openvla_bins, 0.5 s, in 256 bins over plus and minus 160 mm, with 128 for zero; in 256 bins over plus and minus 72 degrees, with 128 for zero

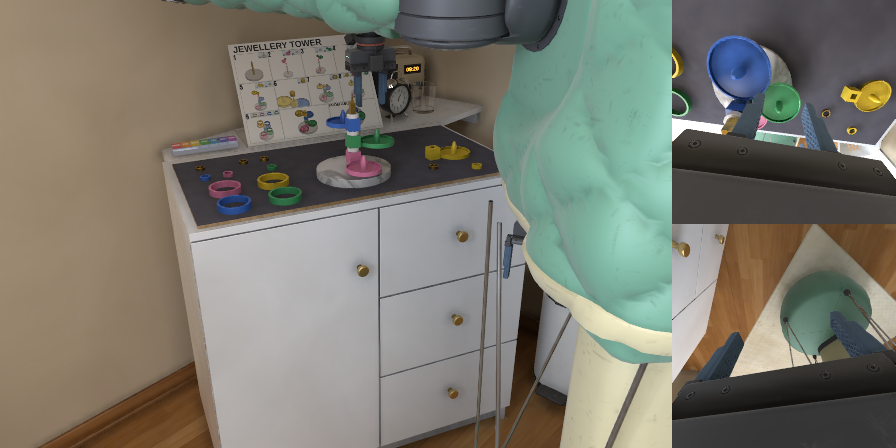R 428 115 1311, -4 96 28, 90 16 -42, 110. L 83 -298 1467, 3 89 45, 95 -16 26, 48. Camera 1329, -3 -91 -42

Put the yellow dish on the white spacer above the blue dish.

128 128 128 128 128 128 255 217 163 172 126 124 126 111
